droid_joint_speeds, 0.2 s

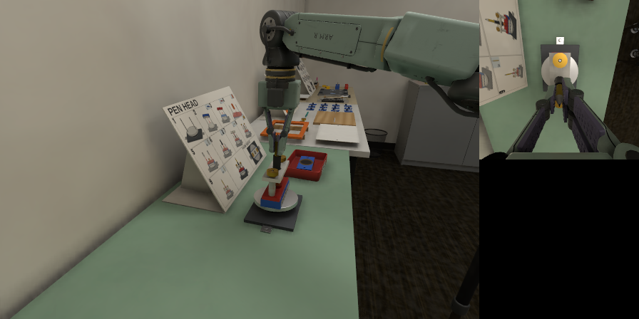R joints -44 114 80 92 66 98 53, 731 -54 978, 1 0 -100, -97 25 -1, 9. Torso joints 590. Camera 761 541 1186, 9 -92 -38, -100 -9 -2

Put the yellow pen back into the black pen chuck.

[0.03, 0.01, 0.03, -0.02, 0.00, 0.03, 0.00, 0.73, 0.000]
